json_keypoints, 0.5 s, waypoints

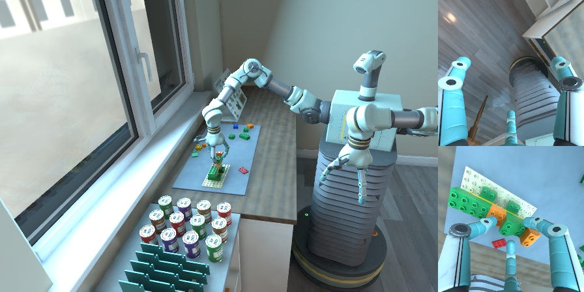R 340 -610 104, -6 -1 -100, -98 -19 6, 52, tips 0 -36 147, 28 16 147, -28 16 146. L 511 -16 240, 0 0 -100, 0 -100 0, 142, tips 0 82 147, 71 -41 147, -71 -41 147. Base. Camera 1325 -53 841, -75 -41 -51, -44 89 -7
{"right": {"points": [347.3, -608.4, 223.6, 375.1, -603.1, 101.6, 304.9, -616.9, 106.0], "thumb": [0.0, -36.3, 147.4], "index": [28.3, 16.4, 146.8], "middle": [-28.3, 16.1, 146.1]}, "left": {"points": [511.3, -15.9, 360.3, 511.1, -96.7, 240.1, 511.0, 65.4, 240.4], "thumb": [0.0, 82.0, 146.6], "index": [71.1, -41.0, 146.5], "middle": [-71.1, -41.1, 146.5]}, "base": [0.0, 0.0, 0.000]}

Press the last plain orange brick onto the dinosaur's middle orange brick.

{"right": {"points": [250.9, -612.2, 270.9, 276.1, -630.6, 149.9, 214.9, -597.1, 152.1], "thumb": [0.0, -33.4, 146.5], "index": [28.0, 16.4, 146.0], "middle": [-29.4, 16.0, 145.9]}, "left": {"points": [510.6, -16.1, 360.4, 510.4, -96.9, 240.3, 510.3, 65.2, 240.5]}, "base": [0.2, 0.0, 0.000]}
